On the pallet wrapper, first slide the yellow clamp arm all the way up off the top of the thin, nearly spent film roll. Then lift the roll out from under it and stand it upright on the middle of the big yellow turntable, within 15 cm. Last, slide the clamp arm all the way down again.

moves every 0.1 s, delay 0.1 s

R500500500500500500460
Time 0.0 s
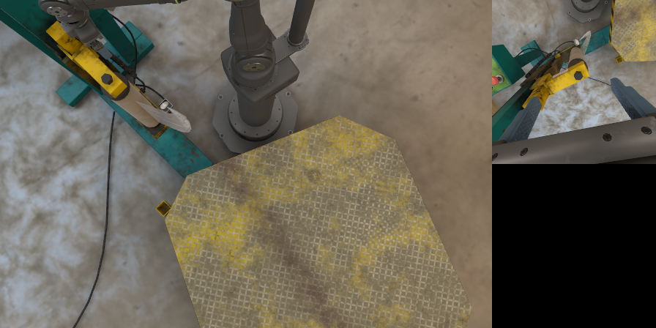C584 R395770364500600500556500417110

R500505501496503500460
R501514502491507499460
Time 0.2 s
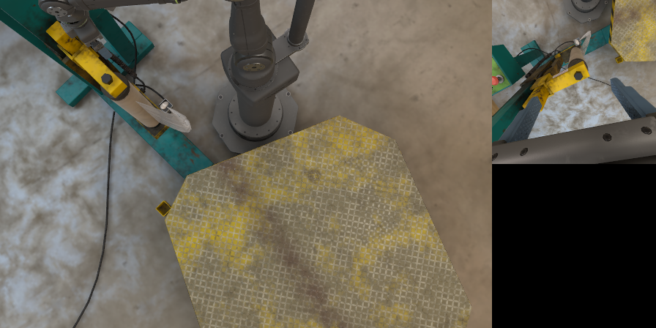C584 R395770364500600500556500417110

R501521504487510499460
R501523504485511499460
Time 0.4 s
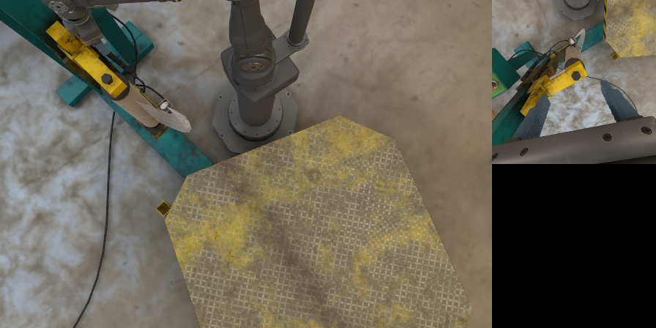C584 R395774364500600492551493414071

R501523504484512499460
R500524504483512499460
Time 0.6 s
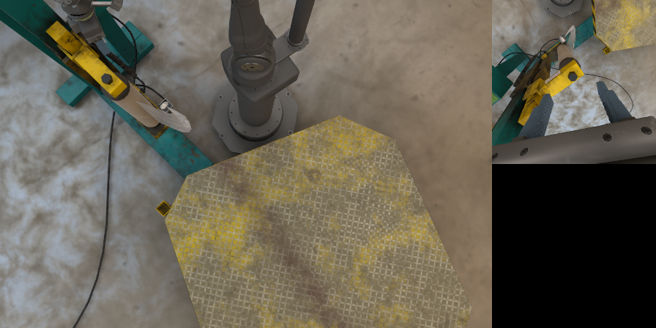C584 R395778365500598481543483412063

R500523504484512499460
R500523505484512499469
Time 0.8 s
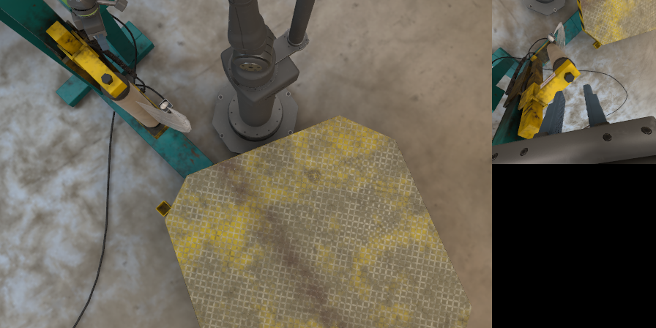C584 R395784366498595469535471411030

R500522504484512499500
R500524505484512499500
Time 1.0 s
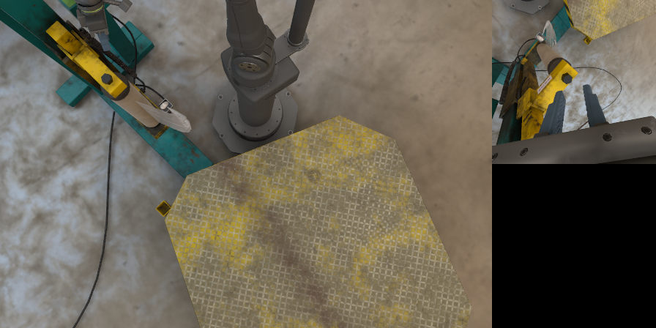C584 R395788367496591458527461412030

R500523505484512499500
R500522505484512499500
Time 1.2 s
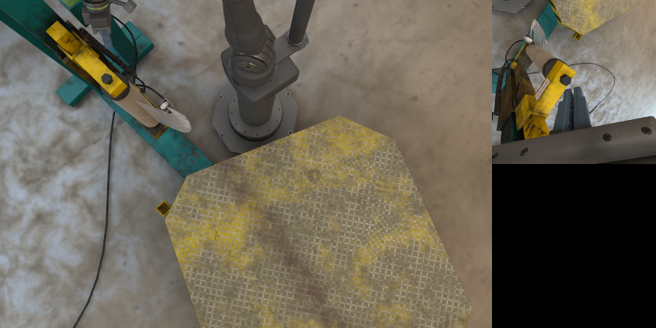C584 R395793368493585449519451415000

R499522505484512499500
R499522506484512499500
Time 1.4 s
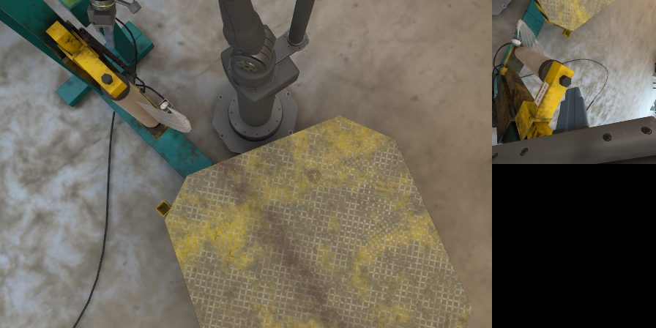C584 R395798369488579440512441420000

R499522506484512499500
R499521506484512499500
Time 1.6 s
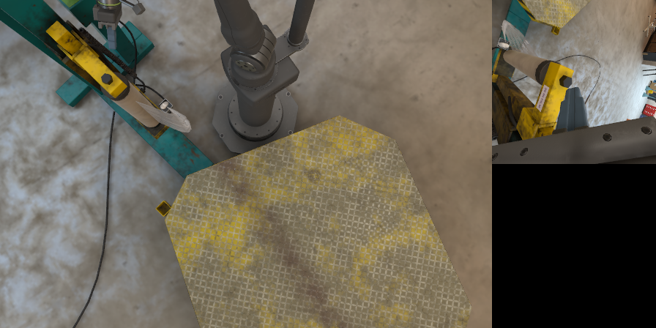C584 R395802370483571432504432427000

R499522506484512498500
R499522507484512499500
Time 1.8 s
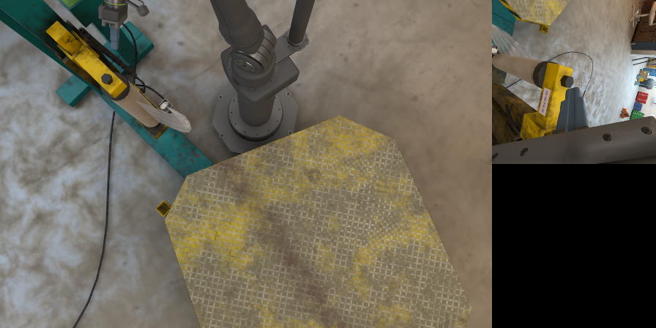C584 R395807372478563426498423436000

R499522507484512499500
R499522507484512499500
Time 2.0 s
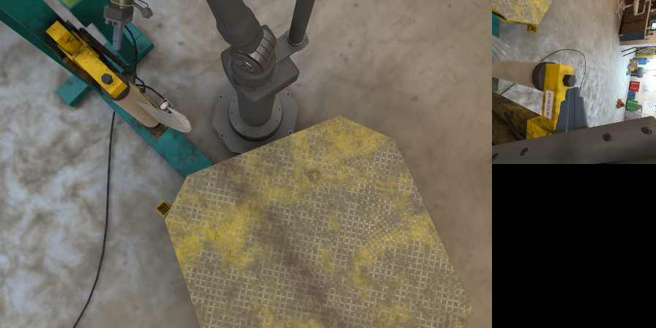C584 R394811373472554421492417445000

R498521507484512499500
R498521508484512499500
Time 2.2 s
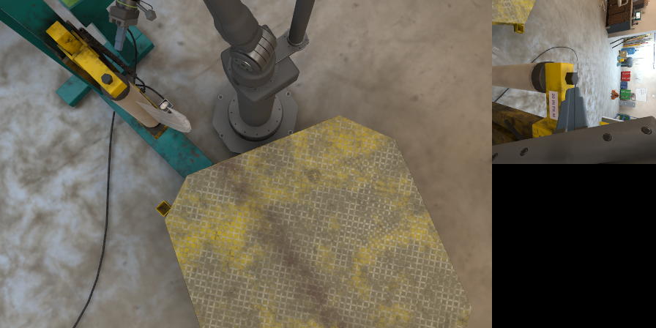C584 R394816374465545418487411456000

R498521508484512499500
R499521508484512498500
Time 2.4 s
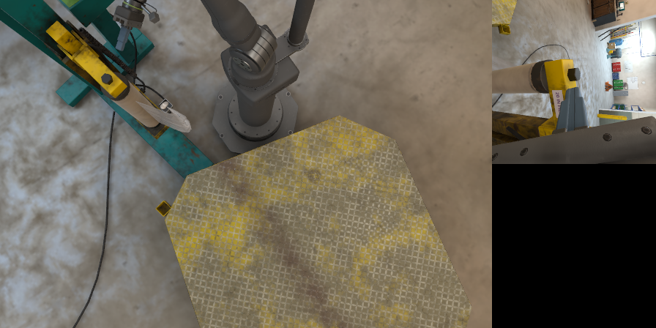C584 R394820376458536416483407468000

R498521509484512498500
R499522509484512499500
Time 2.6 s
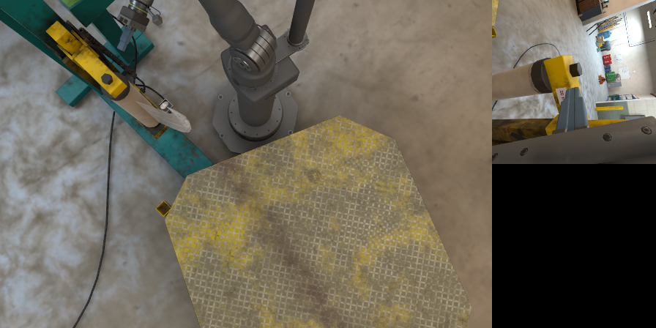C584 R393825378451526417479404481000

R499521509484512499500
R498521509484512499500
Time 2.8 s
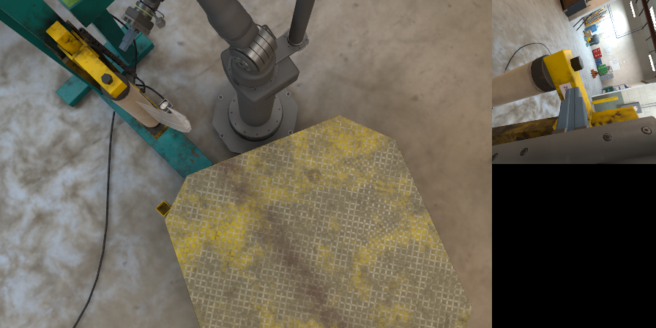C584 R393829380444517419478403495000

R498521509485511499500
R499520509486511499500
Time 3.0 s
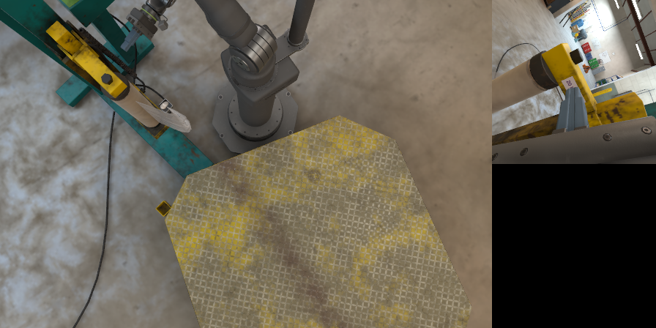C584 R393834382438508422477403508000

R500514506490508499500
R500506502
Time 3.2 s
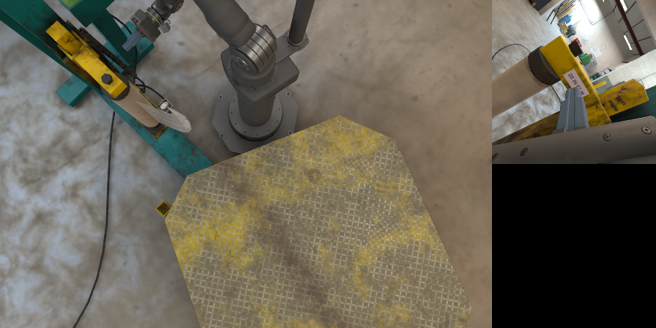C584 R393838384432501427477404519000

hold
R500500500500500500500
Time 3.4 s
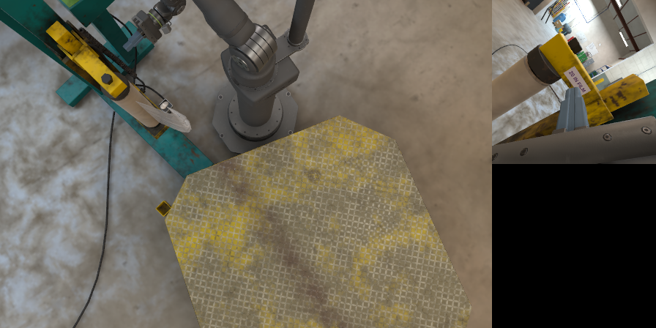C584 R393838384431500428478405521000

R500500500
R495504499499500499500
R488510497497500497500
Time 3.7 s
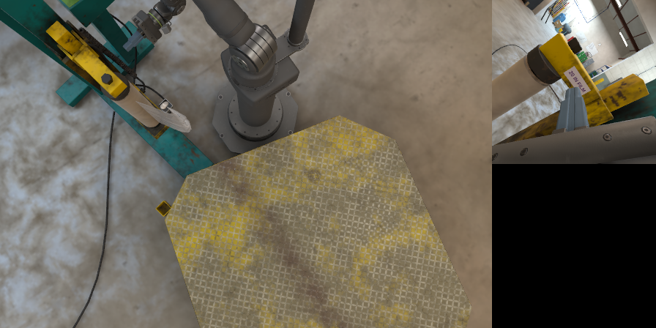C584 R393839384431500428478405521000

R478520493494500494500
R469527491492500491500
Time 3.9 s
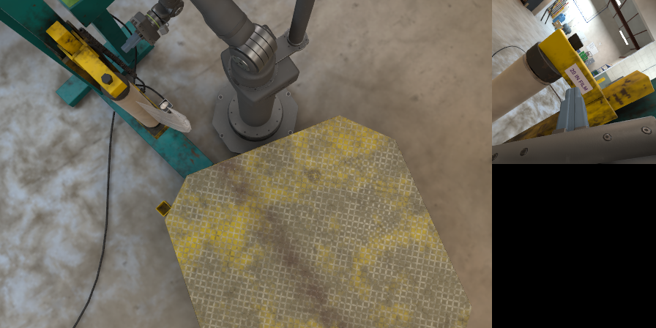C584 R389841383431500428475406524000

R463530487490500489500
R460528483489501488500
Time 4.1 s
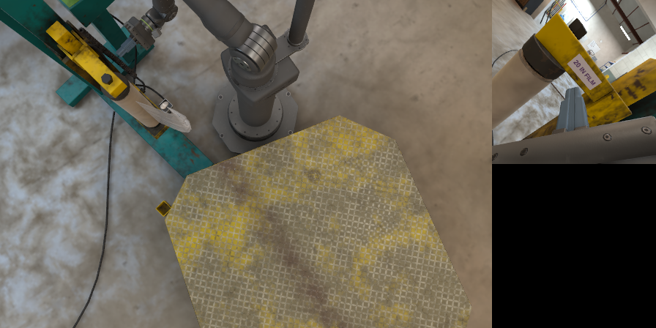C584 R382847381431500428468410530000

R459520477488501488500
R461510470487501487500
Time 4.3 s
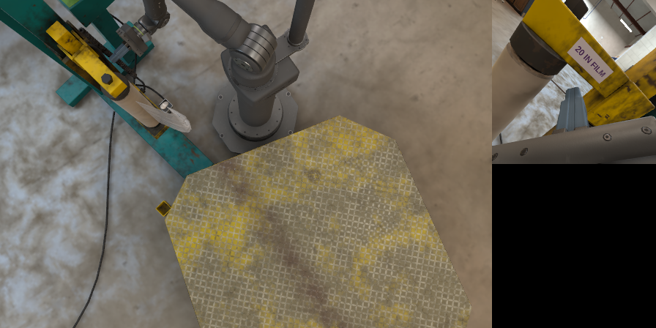C584 R374853377431500428461416537000

R467500470489500488500
R476493477492500491500
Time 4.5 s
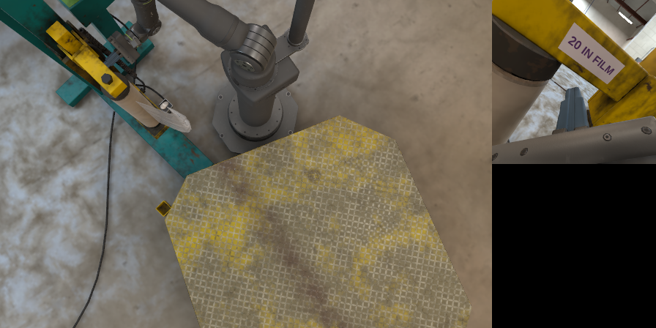C584 R366854370431500428453424545000

R486483487496500495500
R494474494
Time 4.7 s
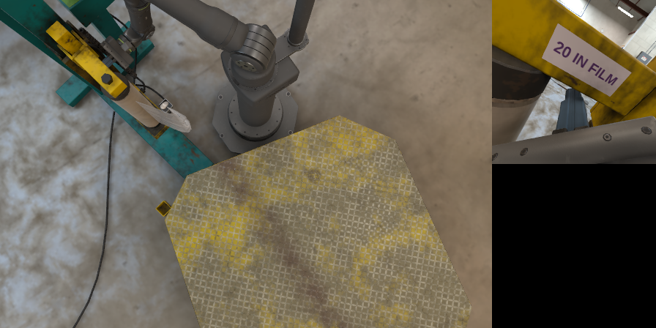C584 R361852366431500428449429548000

R499465499
R499452499
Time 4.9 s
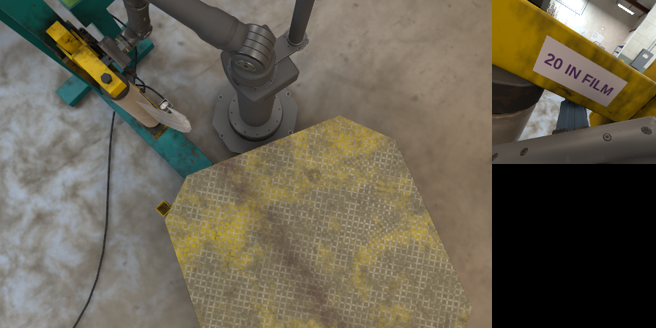C584 R361848366431500428448430549000

R499448499
R499448499
